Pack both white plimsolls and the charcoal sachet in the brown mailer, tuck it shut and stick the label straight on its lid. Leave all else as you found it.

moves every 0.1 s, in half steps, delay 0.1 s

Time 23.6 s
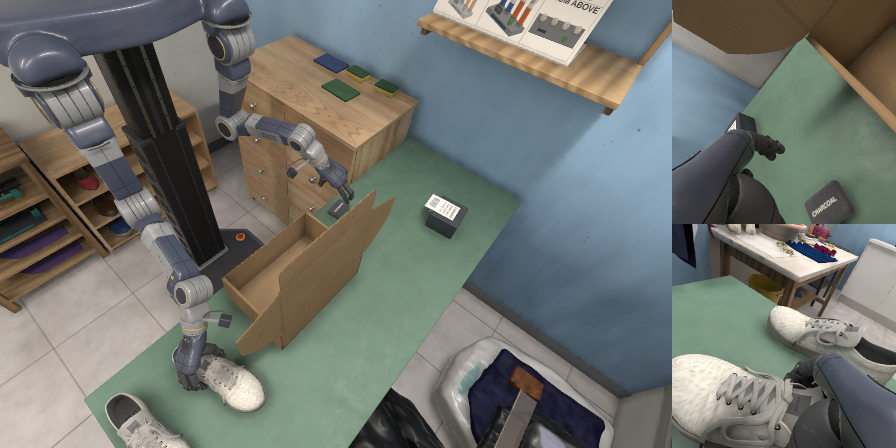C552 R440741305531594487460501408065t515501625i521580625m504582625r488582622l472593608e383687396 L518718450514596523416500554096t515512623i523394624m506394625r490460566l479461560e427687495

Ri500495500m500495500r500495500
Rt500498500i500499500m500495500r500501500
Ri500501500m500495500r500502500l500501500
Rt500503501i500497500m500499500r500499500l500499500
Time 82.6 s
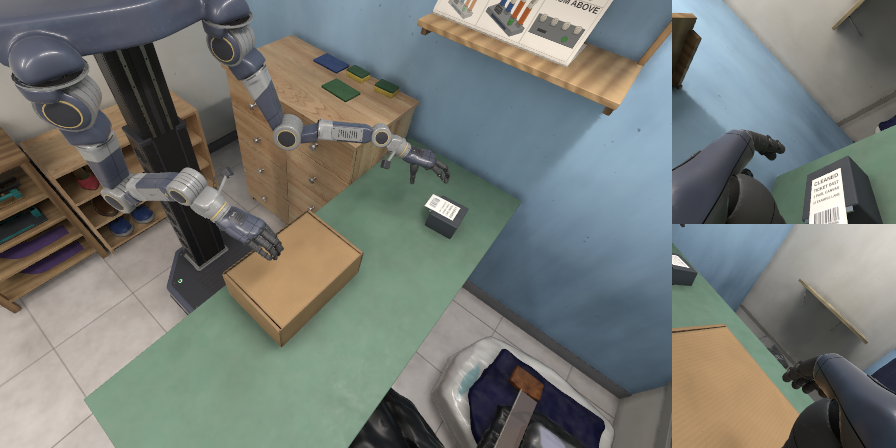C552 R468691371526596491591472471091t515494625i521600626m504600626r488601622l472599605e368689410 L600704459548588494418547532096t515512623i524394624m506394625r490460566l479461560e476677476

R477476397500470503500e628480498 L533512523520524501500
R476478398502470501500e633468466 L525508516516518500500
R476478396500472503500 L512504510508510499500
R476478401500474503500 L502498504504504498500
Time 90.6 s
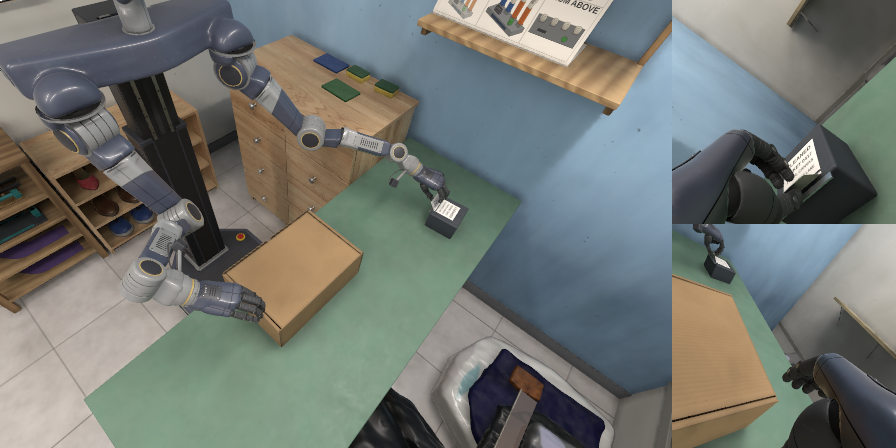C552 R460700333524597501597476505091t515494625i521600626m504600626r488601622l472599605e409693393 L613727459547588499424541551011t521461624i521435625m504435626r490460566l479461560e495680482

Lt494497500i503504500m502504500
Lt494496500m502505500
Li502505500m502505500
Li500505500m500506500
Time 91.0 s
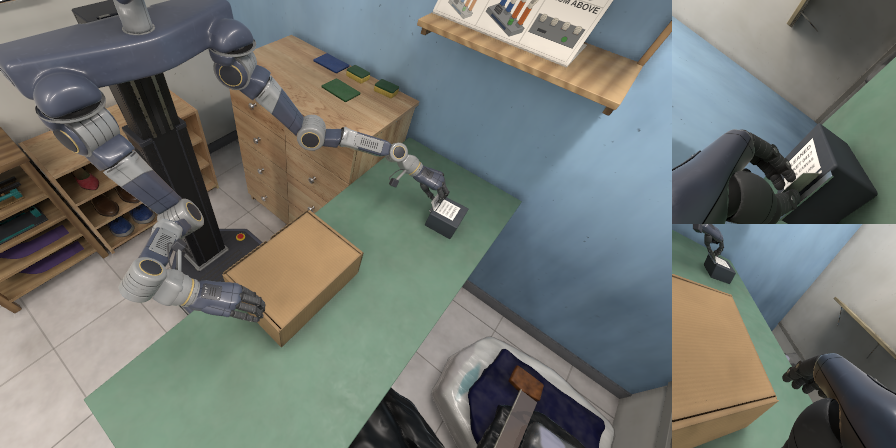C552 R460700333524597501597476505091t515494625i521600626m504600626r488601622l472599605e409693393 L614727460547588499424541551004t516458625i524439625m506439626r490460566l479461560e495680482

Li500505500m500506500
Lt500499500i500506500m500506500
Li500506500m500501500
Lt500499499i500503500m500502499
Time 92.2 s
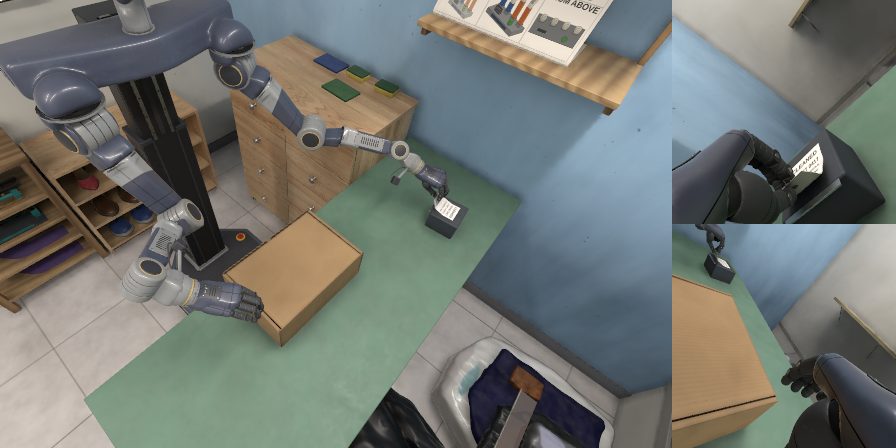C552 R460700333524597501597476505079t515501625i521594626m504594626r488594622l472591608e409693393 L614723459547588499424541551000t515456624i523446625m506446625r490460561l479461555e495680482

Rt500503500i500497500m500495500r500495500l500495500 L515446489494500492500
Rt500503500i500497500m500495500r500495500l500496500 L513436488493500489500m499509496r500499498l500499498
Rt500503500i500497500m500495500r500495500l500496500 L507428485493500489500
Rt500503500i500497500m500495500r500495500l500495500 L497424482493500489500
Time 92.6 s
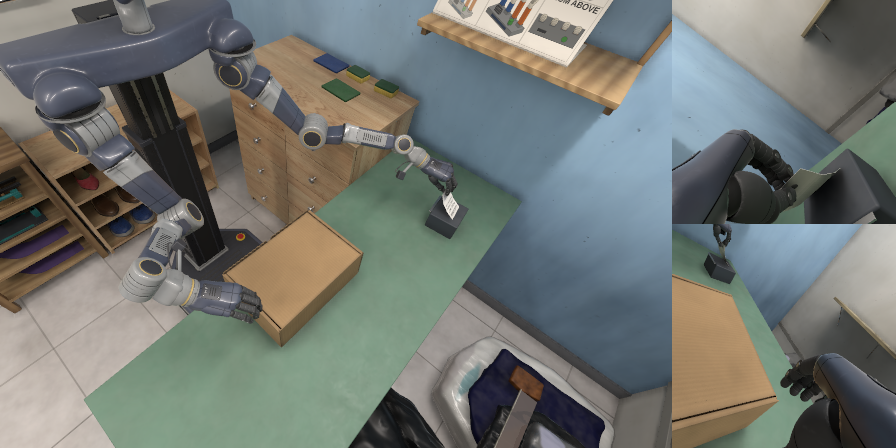C552 R460700333524597501597476505070t515504625i521590626m504588626r488588622l473582609e409693393 L618712457552585496427547549000t515456624i523446625m506446625r491460558l479461553e496678481

Rt500503500i500497500m500495500r500495500l500496500 L476434469494502492500r499499499l500499499
Rt500504500i500497500m500495500r500495500l500496500 L450452457495502493500
Ri500497500m500495500r500495500l500495500 L430468446495502493500
Rt500504500i500497500m500494500r500495500l500495500 L418480439495502493500r500499499l500499500
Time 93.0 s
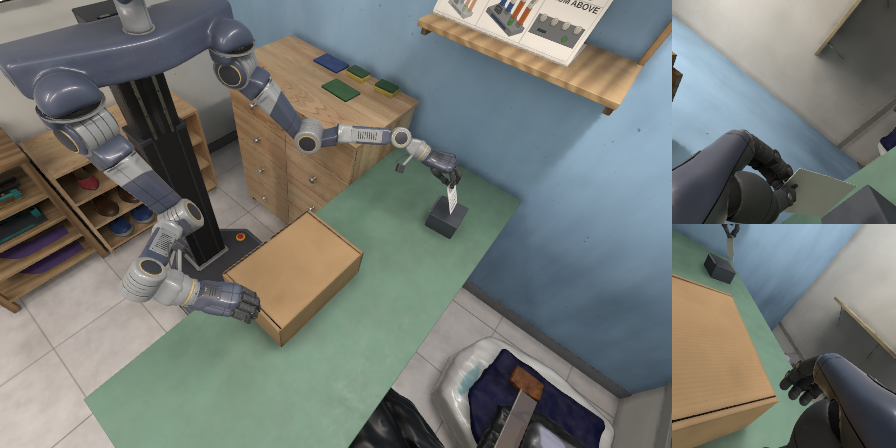C552 R460700333524597501597476505062t515508625i521587626m504582626r488581622l472576609e409693393 L614699450558581491431554548000t515456624i523446625m506446625r490459557l478459551e491683478

Rt500504500i500497500m500494500r500495500l500495500 L412484434495502493500
Rt500504500i500497500m500494500r500495500l500495500 L412484434495504493500
Rt500504500i500496500m500494500r500495500l500495500 L413484432495504493500
Rt500505500i500496500m500494500r500495500l500495500 L413484432494502495500
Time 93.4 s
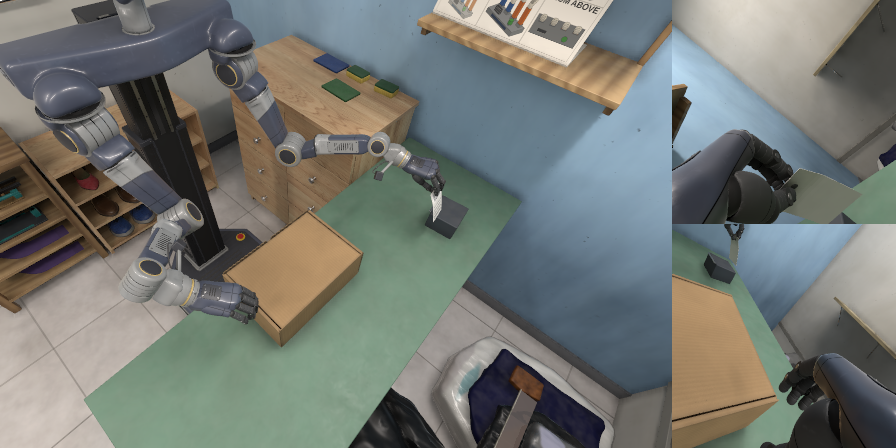C552 R459700333524597501597476505051t515513625i521582626m504574626r488574622l472569609e409693393 L593694434562577487435560547000t515456624i523446625m506446625r490458556l478458551e473696473

Rt500505500i500495500m500494500r500495500l500495500 L414484435494502495500
Rt500506500i500494500m500494500r500495500l500494500 L414486435497504495500
Rt500506500i500494500m500494500r500495500l500494500 L414486435497504495500
Rt500506500i500494500m500494500r500495500 L414484435495502493500
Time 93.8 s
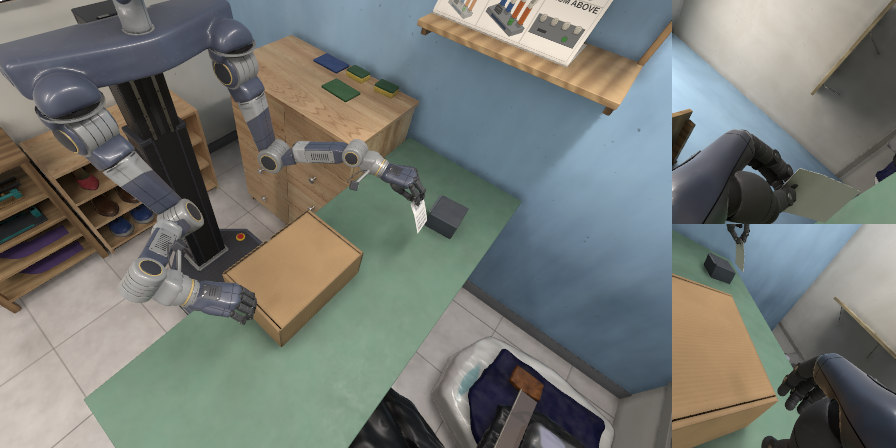C552 R459700333524597501597476505039t515518625i521577626m504567626r488569622l472563609e409693393 L577691421565574483438564546000t515456624i523446625m506446625r490458556l478458551e463700471

Rt500506500i500493500m500494500r500495500 L410488439495502493500t502483493r500499500
Rt500506500i500493500m500494500r500495500 L407492445494504495500
Rt500506499i500493499m500495499r500495500 L403496454494504495500
Rt500506499i500493499r500495500 L399502462495502493500
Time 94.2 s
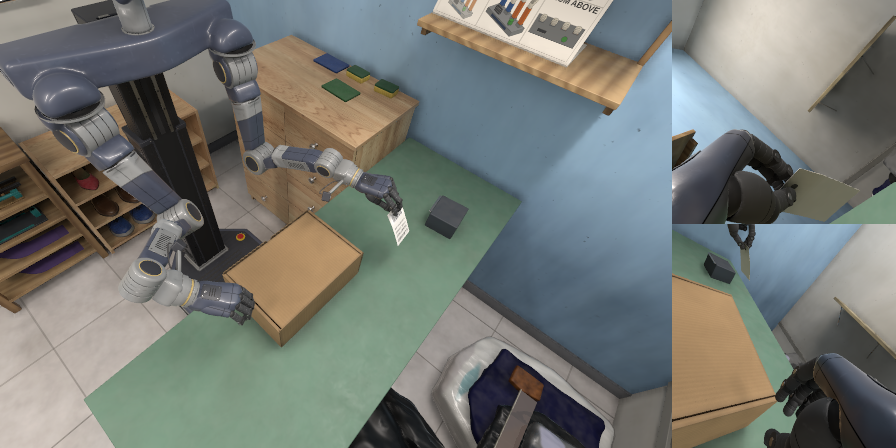C552 R459700333524597501597476505024t515525625i521569626m504559626r488562622l472559609e409693393 L557688407568570479443569545000t515456624i523446625m506446625r490457556l478458551e451703472

Rt500506500i500494500r500496500 L398506466495502493500
Rm500499500 L397506467495504493500
Rt500504500i500496500 L397508467495504493500
Rt500505500i500495500 L397508467494502495500
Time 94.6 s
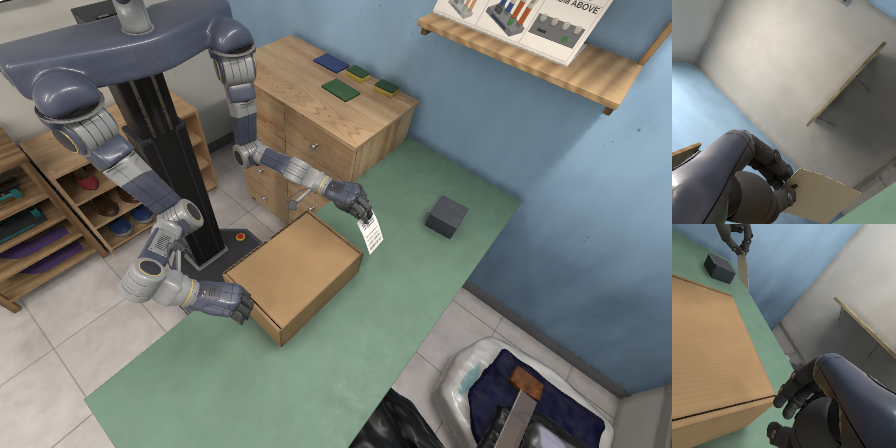C552 R459700333524597501597476505011t515533625i521561626m504556625r488557622l472559609e409693393 L532689398571565474448574543000t515456624i523446625m506446625r490457556l478458551e439706483

Rt500504499i500497499m500499500 L397506467494502495500
Rt501512496i500494498m500497499 L397506467495502493500
Rt500503499i500498499m500499499 L397506467497502495500
Rt500508498i500495499m500498499 L397508467497504495500
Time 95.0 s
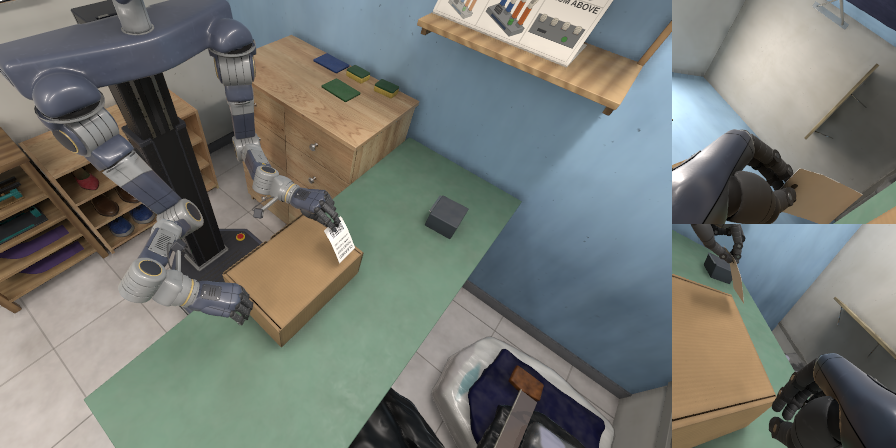C552 R459700333524597501597476505002t516539623i521556624m504555625r488557622l472559609e409693393 L512690391573561470452578541000t515456624i523446625m506446625r490457556l478458551e437706488

Rt501513495i499492497m500497498 L401508469495504493500
Rt502516494i499491497m500496499 L408506472495502493500
Rt499494502i500502501m500503501 L432504479
Rm500504502 L456502487498502499500
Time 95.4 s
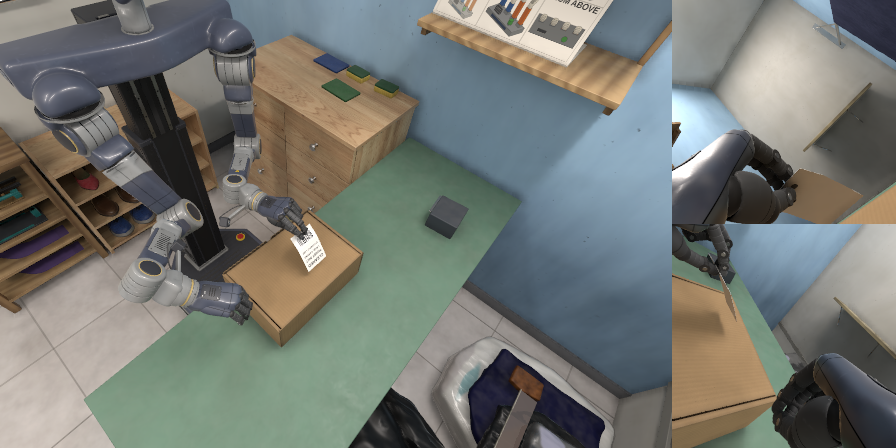C552 R459700333524597501597476505000t515545622i520554625m504552624r488557622l472559609e409693393 L488692384576556466457582539000t515456624i523446625m506446625r490457556l478458551e439706487

L478502495
Rt500497501
Lt501483493i498509496
hold
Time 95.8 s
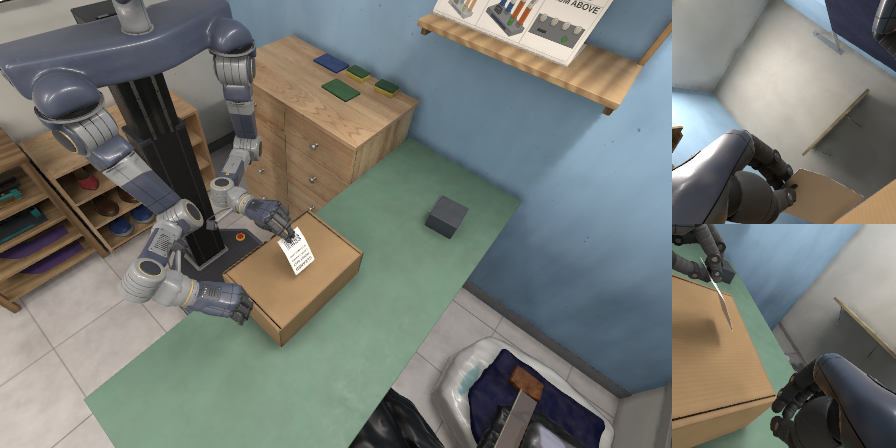C552 R459700333524597501597476505002t514538624i521555625m504556625r488557622l472559609e409693393 L484692382576556466458582539000t515456624i523446625m506446625r490457556l478458551e439706487

hold
hold
L500500503
R500498503 L502500504
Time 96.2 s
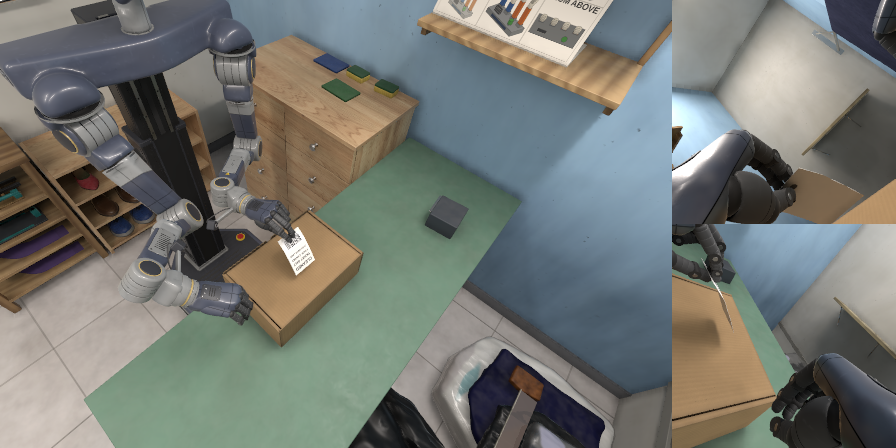C552 R459700333524597501597476505003t514538624i521555625m504556625r488557622l472559609e409693393 L485692382576556466458582539000t514456624i523446625m506446625r490457556l478458551e439706487

L502500504
hold
hold
R506500508 L501508498501500498500
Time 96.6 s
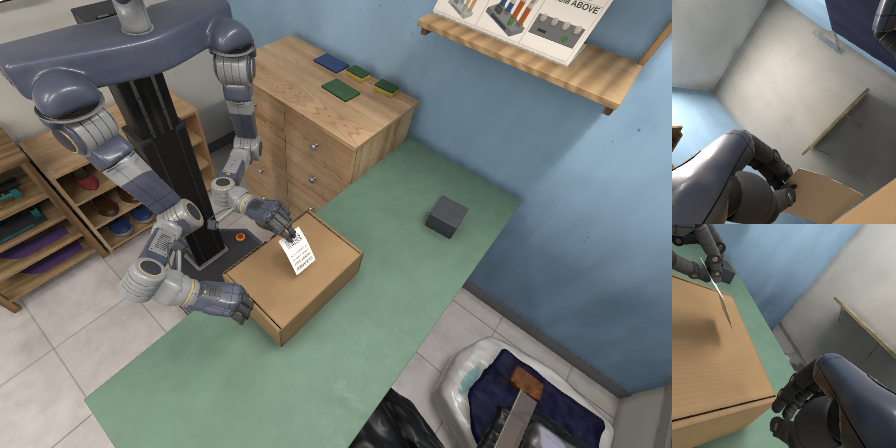C552 R460700333524597501597476505003t514538624i521555625m504556625r488557622l472559609e409693393 L485693383576556466458582539000t514456624i523446625m505446625r490457556l478458551e439706487

R517502517500498500500 L505520494503500497500
R537504534499492502500 L508528491505502494500
R558508552499490502500 L508534491505504494500
R569510564500490503500 L503532497504502498500
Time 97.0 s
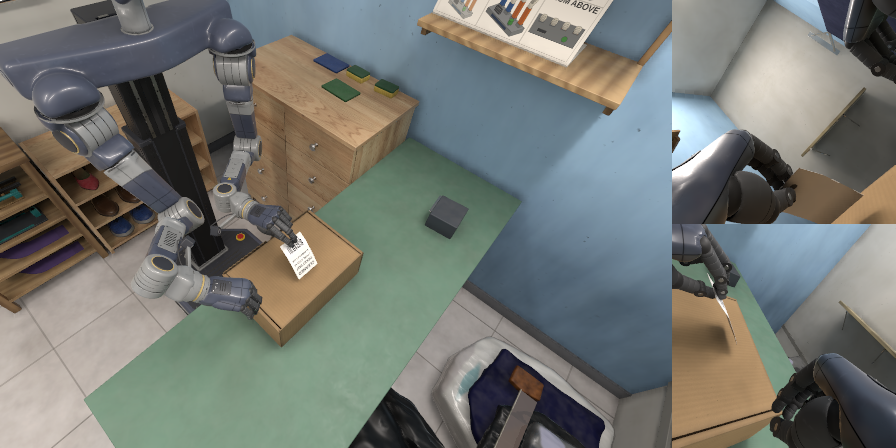C552 R466701338524597502597476509003t514538624i521555625m504556625r488557622l472559609e410693395 L486697381577554467461582542000t514456624i523446625m505446625r490457556l478458551e439706487

R572510566500488503500 L496528505
R574510565499486502500e516492524 L488528511502500501500
R574510565499488502500 L484530513503500503500
R568512562499490502500 L484530513505500504500
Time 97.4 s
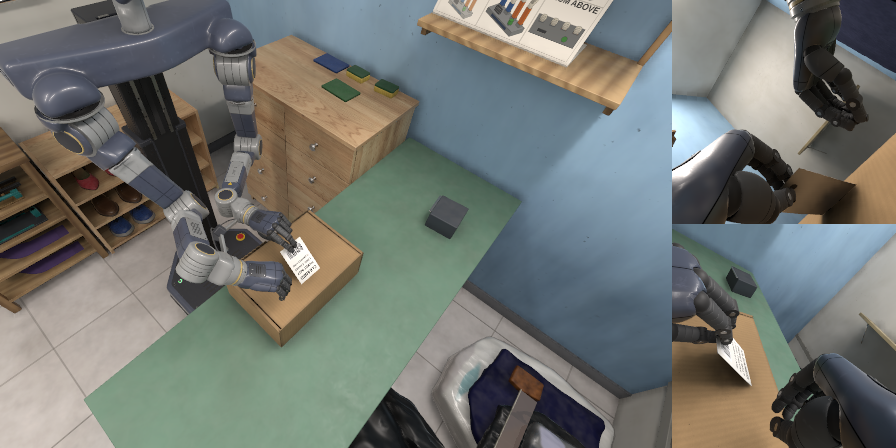C552 R482704352521598504596479518003t515538624i521555625m504556625r488557622l472559609e411693400 L485704382577555467460581544000t514456624i523446625m505446625r490457556l478458551e439706489

R559518560500492500500 L486530514506500505500
R547524556e488510511 L488528511506500505500
R537528552e481514510 L489524509503498505500
R525534545 L492516506502498504500
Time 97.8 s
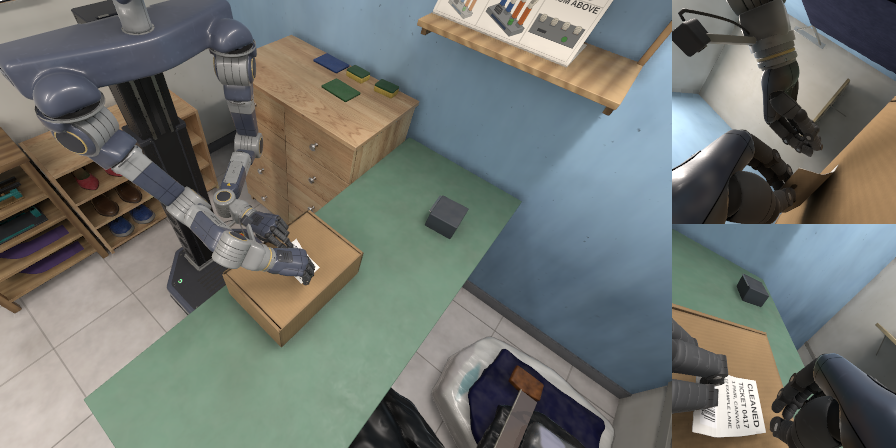C552 R495709366520598505595479522003t515538624i521555625m504556625r488557622l472559609e411694405 L483712384575560470457577546000t514456624i523446625m505446625r490457556l478458551e439706491

R520534538 L496506502503500503500
R513534524 L497502500t500484493m500510495
R506530515
R500522506
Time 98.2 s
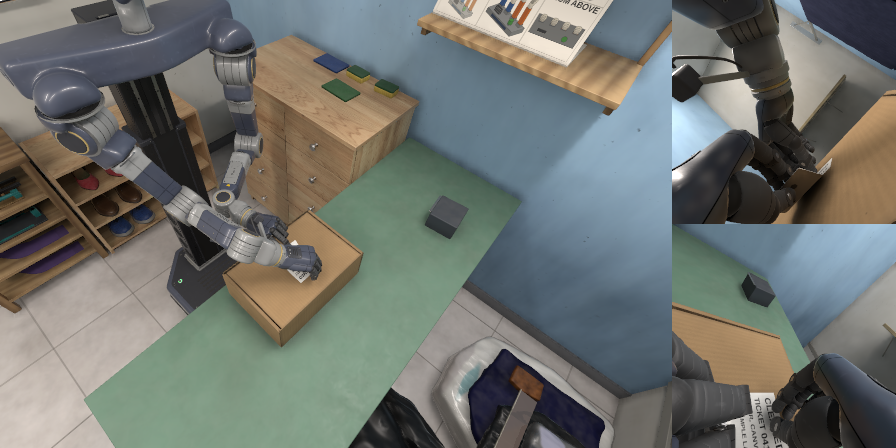C552 R499716372520598505595479522002t514539624i521555625m504556625r488557622l472559609e408696407 L482713385574561471456576548000t514456624i523446625m506446625r490457556l478458551e439706491

R497514503
R497512500
R499512502t501497501
R499512502
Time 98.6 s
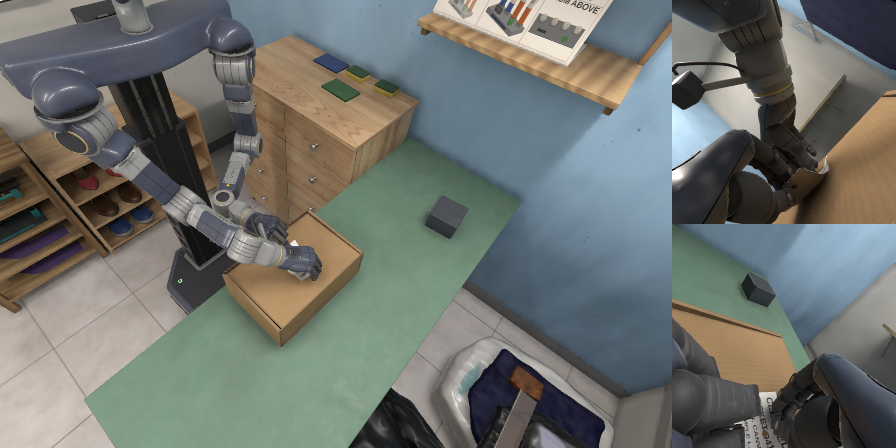C552 R499717372521598505595478522000t515540623i521555625m504556625r488557622l472559609e408696407 L482713385574561471456576547000t514457624i523446625m506447625r490457556l478458551e439706491

Rt500496502
Rt500495502 Lt500487495i499507497m499507496
Lt500496499i500502499m500502499
Rt500494502 Lt500501500i500499500m500499500
Lt500502500i500498500m500498500
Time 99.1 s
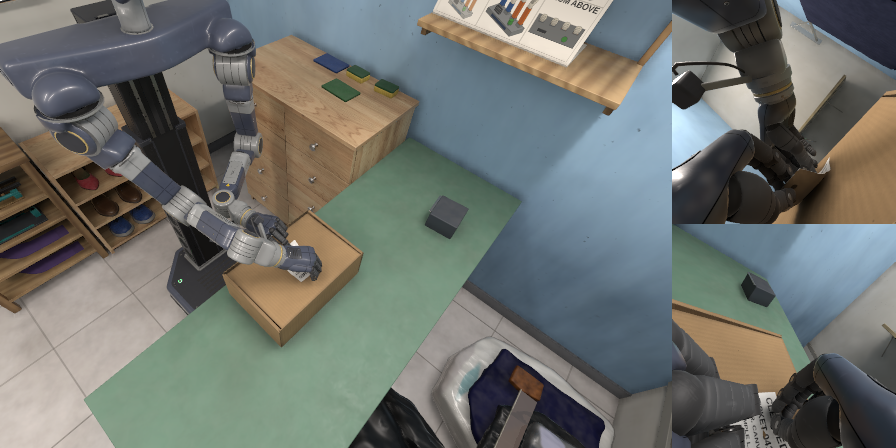C552 R499717372521598505595478522001t515540624i521555625m504556625r488557622l472559609e408696407 L482713385574561471456576548000t514457624i523445625m506446625r490457556l478458551e439706491

Rt500494502 Lt500503500i500497500m500497500
Rt500493501 Lt500504500i500496500m500496500
Lt500514500i500490500m500490500r500502503l501502502
Lt501515500i500493500r500503504l501502503
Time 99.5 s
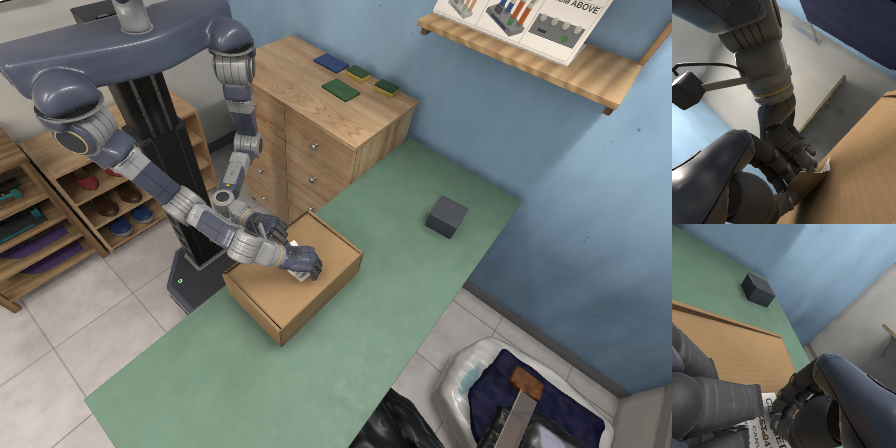C552 R499717372521598505595478522001t515540624i521555625m504556625r488557622l472559609e408696407 L482713385574561471456576548002t514460624i523442625m506443625r490457556l478458551e439706491

Rt501492502 Lt501514499i501495500r500502506l500502506
Lt500509499l500501505
Lr500501503
Rt500492502 L489496509t498503500r500500502
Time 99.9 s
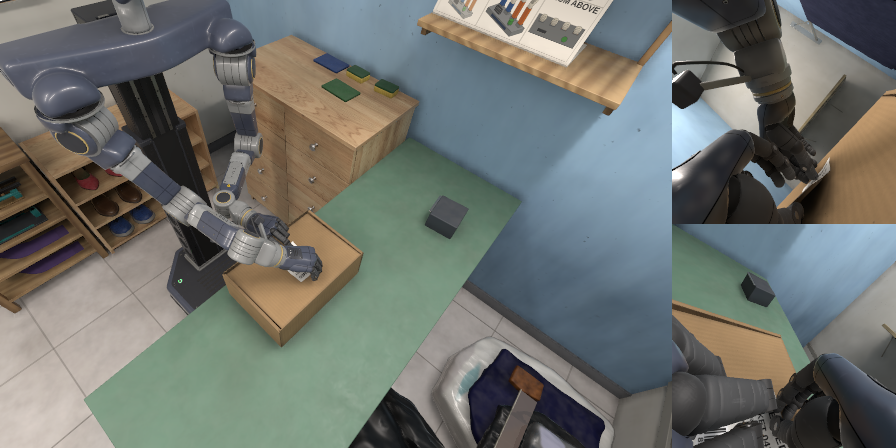C552 R499717372521598505595478522002t516539624i521555625m504556625r488557622l472559609e408696407 L483713384574561471456576547026t517475623i524435625m506435625r490460563l478461557e439706491

L481494516r500500502l501500502
Rt498493502 L474492528499502502500t497501500r500500502
L472488539497504503500t497500500r500500502l500500501
Rt496493502 L489482553491510508500t500496501
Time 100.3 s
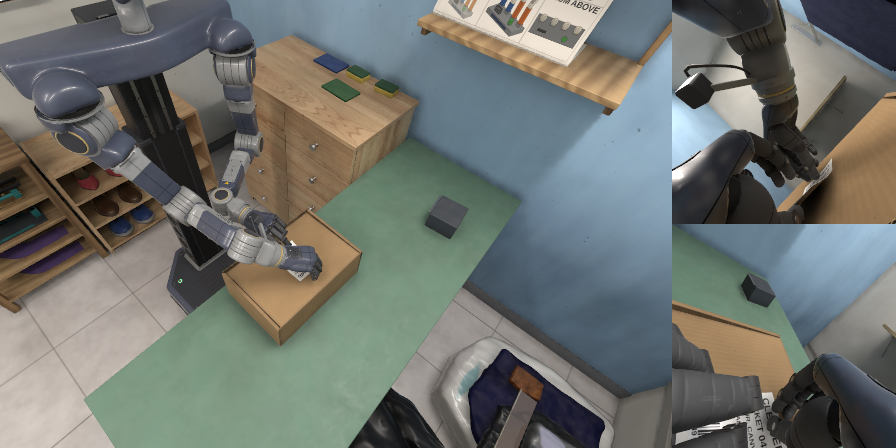C552 R499717372521598505595478522004t518537624i521555625m504556625r488557622l472559609e408696407 L479712387574561470456576547027t515477624i524435625m506435625r490460565l479461559e439706494

R498512499t496493502 L505474565486516514500t501495501
R496500502 L517470572483518517500e500470605
R490488505t495493502 L523468575483516517500t500498500
R477480517 L540468570490512512500
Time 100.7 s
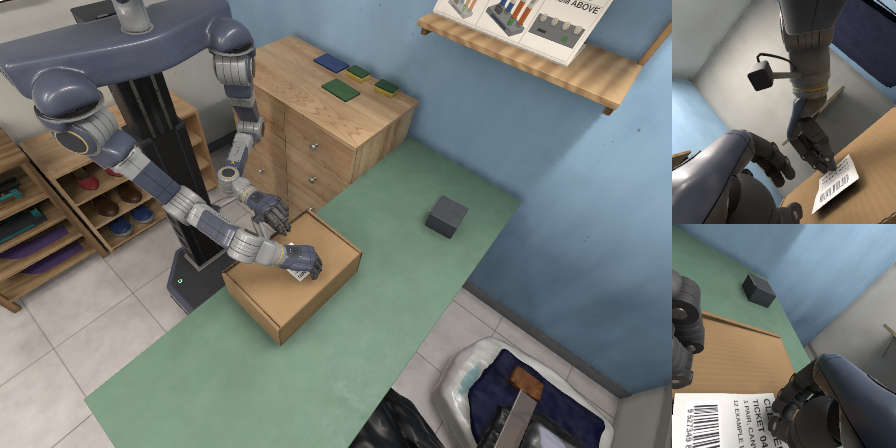C552 R499716373521598505595479522004t516537625i521555625m504556625r488557622l472559609e408696407 L479707401564564457453576545023t515472624i524435625m506435625r490460566l478461559e438702513

R463480529t500501500 L556470563497508510500
R464496527t502506498 L567474560502504507500
R475514521 L576478556505500507500e488478532
R487522510t502504499 L580478554505498507500e505482525
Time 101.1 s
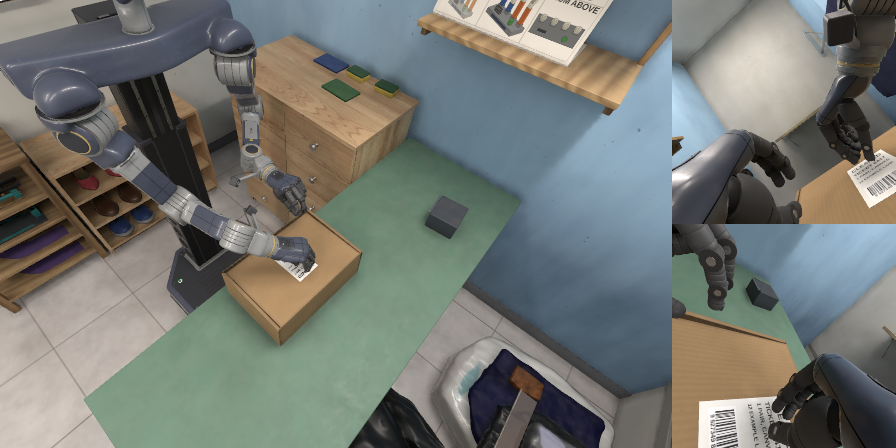C552 R493714378521598505595479522007t513534626i521555625m504556625r488557622l472559609e402699409 L491701415555567451450574545022t515472624i524435625m506435625r490460566l478461559e435693529

R495524503 L581478553506500505500e524480528
R499516502 L580478554506500505500e546470536
R497510503 L575478553505498507500e562460542
R496498505t500499500 L563482543e557462535
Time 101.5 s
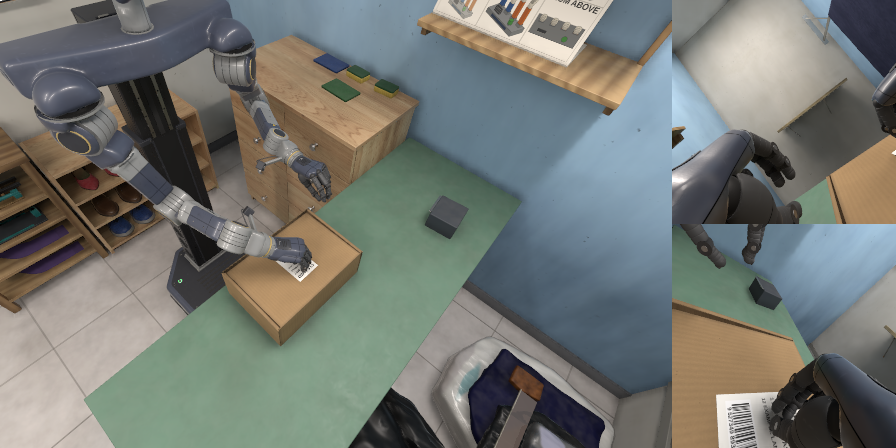C552 R491717379521598505595478522002t515539624i521555625m504556625r488557622l472559609e399700410 L509697427551572454447569549022t515472624i524435625m506435625r490460566l478461559e441688536

R492486506 L546486529502498501500e539470525
R480478517t501498500 L521492515e517484511
R465480528t500499500 Le502498501
R464498527 L496498502500500500500
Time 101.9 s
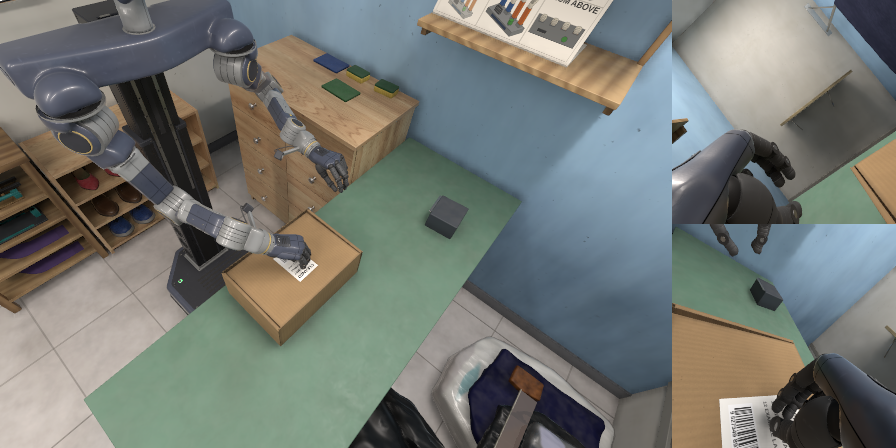C552 R490715381520598505595479522003t515538624i521555625m504556625r488557622l472559609e398700411 L519694433550574455445567550022t515472624i524435625m506435625r490460566l478461559e450681542

R475514518
R488522508
R495522503 L498500499
R497516500
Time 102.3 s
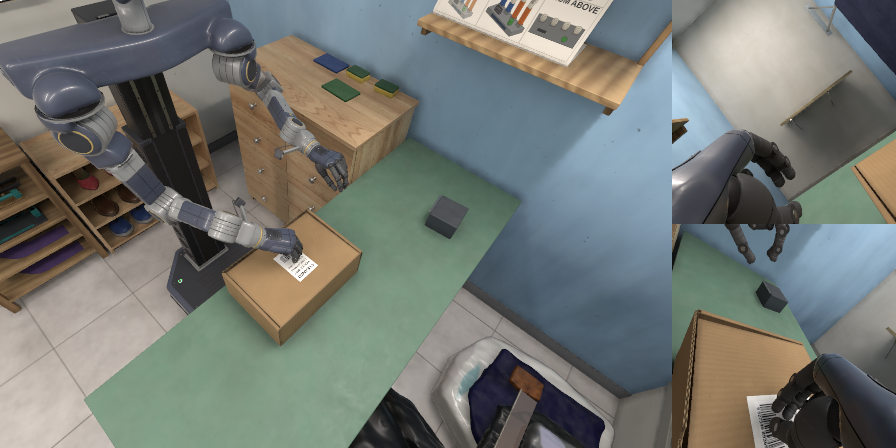C552 R485717385521598505595479522004t515537624i521555625m504556625r488557622l472559609e391703412 L519694434549574455445567550022t515472624i524435625m506435625r490460566l478461559e451680543

R497510500
R497498500
R500482500t501498501
R499458502
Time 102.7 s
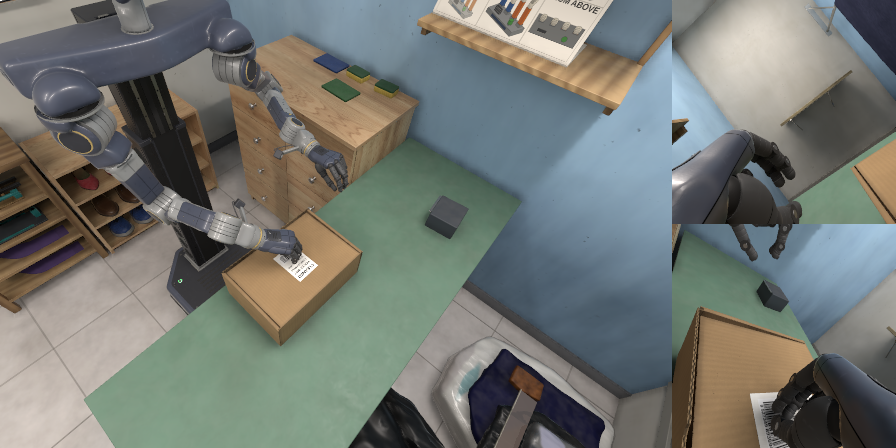C552 R484717385520598505595479522002t514539624i521555625m504556625r488557622l472559609e390703412 L519694433550574455445567550022t515472624i524435625m506435625r490460566l478461559e451681542

R493446505
R492462504t500501500
hold
hold
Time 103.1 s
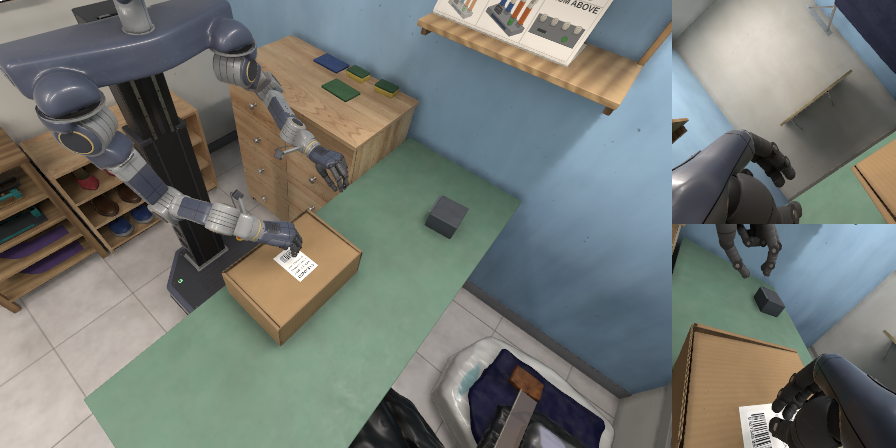C552 R484709386521598505595479522004t515537625i521555625m504556625r488557622l472559609e394702411 L519694434549574455445567550022t515472624i524435625m506435625r490460566l478461559e450681543

hold
hold
hold
R497498497 L494498498
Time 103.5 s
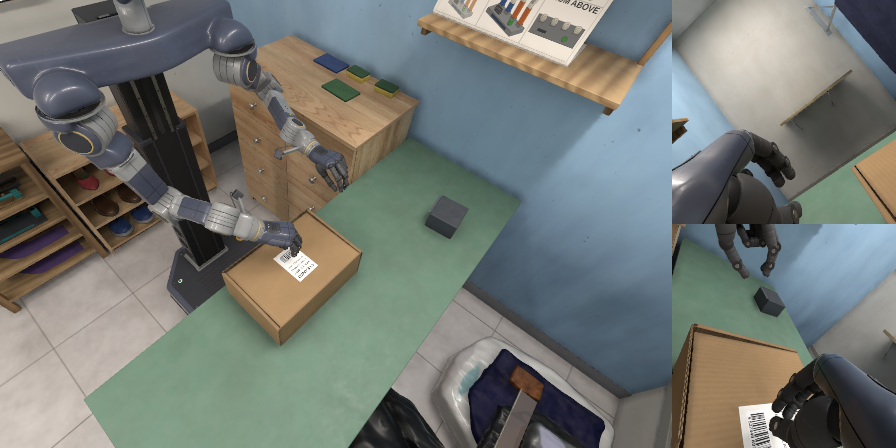C552 R484709386520598505595479522003t515538625i521555625m504556625r488557622l472559609e394702411 L519694433549574455445567550022t515472624i524435625m506435625r490460566l478461559e451681543

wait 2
R497500500
hold
R496498499t500496500i500504500m500504500r499504500l500503500 Lt500505500i500495500m500495500
R488488492t500487500i500513500m500512500r499512500l499511500e506496505 Lt500513500i500487500m500487500
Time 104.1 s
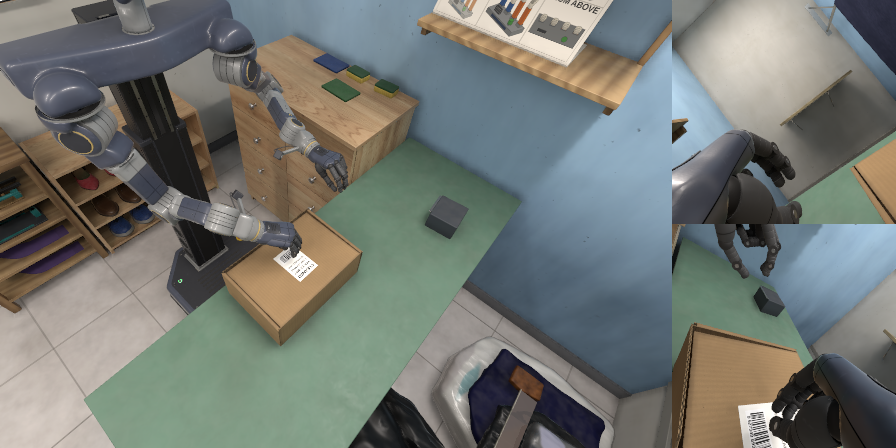C552 R484709386520598505595479522003t515538625i521555625m504556625r488557622l472559609e394702411 L519694433549574455445567550022t515472624i524435625m506435625r490460566l478461559e450681542

R477478483500504500500t500480500i500520500m500518500r500518500l499517500 Lt500518500i500482500m500482500
R458470469500510497500t500476500i500524500m500519500r500521500l499521501
R437468454498514496500m500517500r501513500l501514500
R422470447500520494500r500510500l502508499
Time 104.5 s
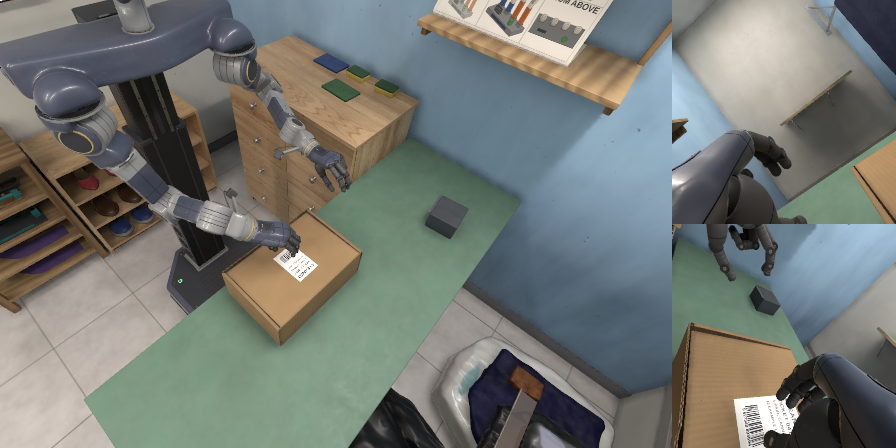C552 R479705382522598504596478518041t515519625i521576625m504574625r487575622l471577610e393702412 L519694433549574455445567550056t515488624i524417625m506417625r490460566l478461559e450681542

R413476442501526493500l501505499
R410478442501528493500
R409478441500528494500t500499500l500502500
R409480441500526494500
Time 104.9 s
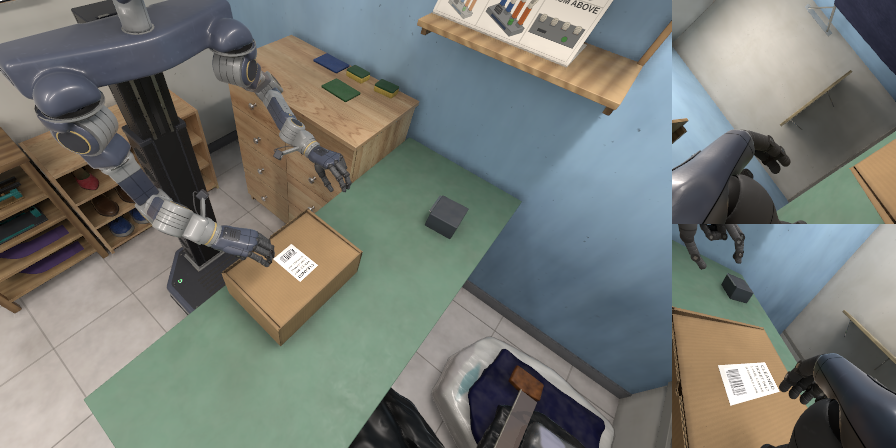C552 R461699369527596499596473501059t515510625i521584625m504584625r488585622l472587609e383705410 L519694433549574455445567550060t515490624i524416625m506416625r490460566l478461559e450681542

R410480442501526493500
R415482446501526493500
R421484451500524494500
R440486462500518497500
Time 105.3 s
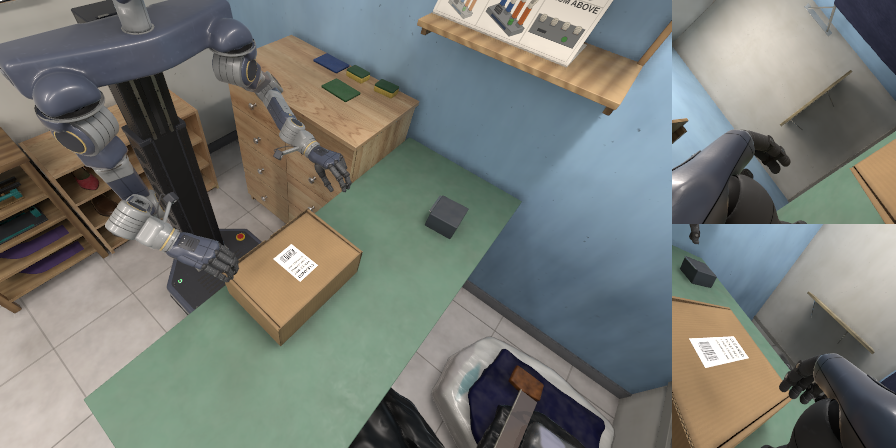C552 R440694355532594493592467479060t515509625i521584625m504584625r488585622l472587609e373706411 L519694433549574455445567550060t515490624i524416625m506416625r490460566l478461559e450681542

R461490475500512497500
R482496487
hold
hold
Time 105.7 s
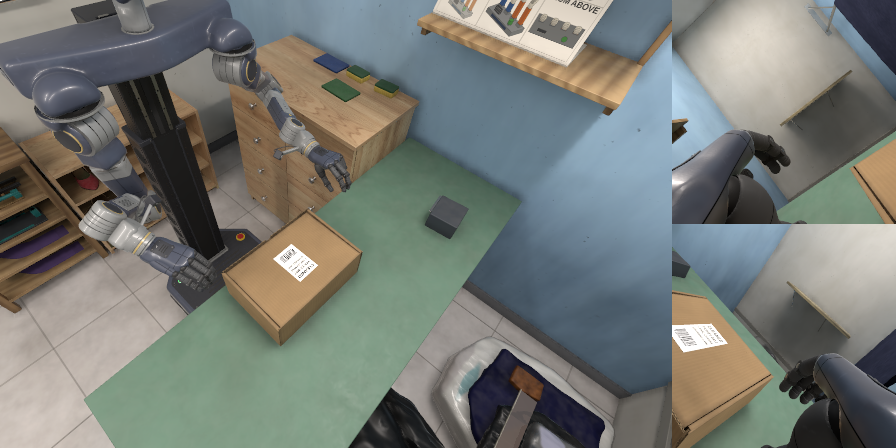C552 R433692350533594490590465473060t515509625i521584625m504584625r487585622l472587609e372706411 L519694433549574455445567550060t515490624i524416625m506416625r490460566l478461559e450681542

hold
hold
hold
hold
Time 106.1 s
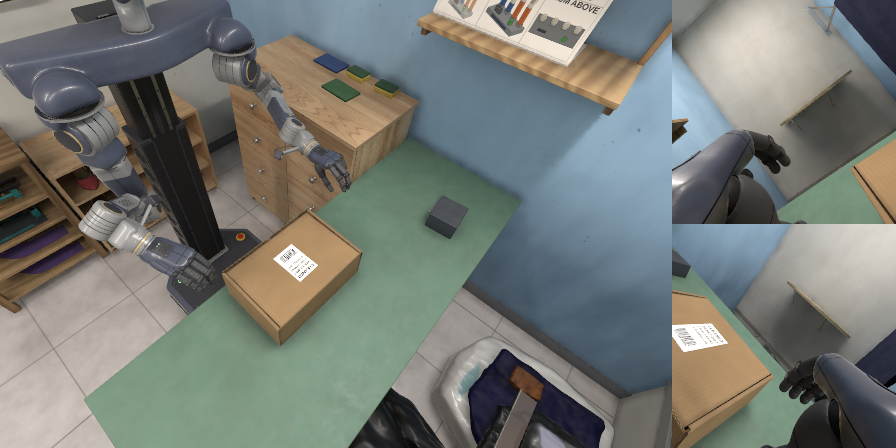C552 R433692350533594490590466473060t515509625i521584625m504584625r487585622l472587609e373706411 L519694433549574455445567550060t515490624i524416625m506416625r490460566l478461559e450681542

hold
hold
hold
hold
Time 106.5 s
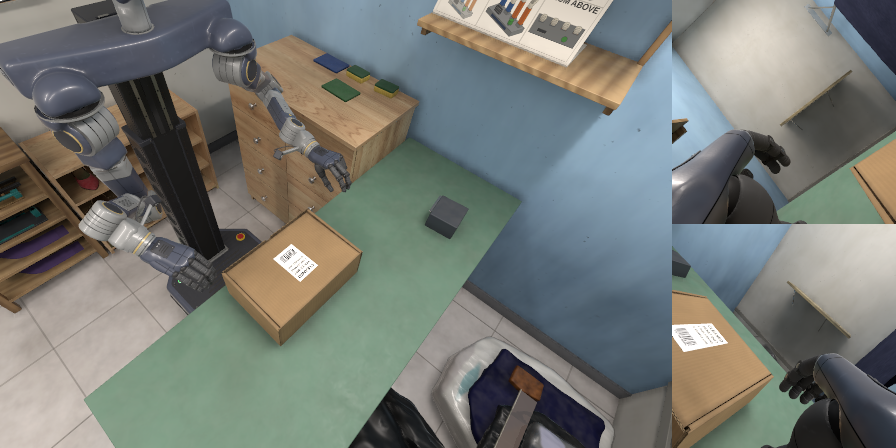C552 R433692350533594490590466473060t515509625i521584625m504584625r487585622l472587609e373706411 L519694433549574455445567550060t515490624i524416625m506416625r490460566l478461559e450681542

done
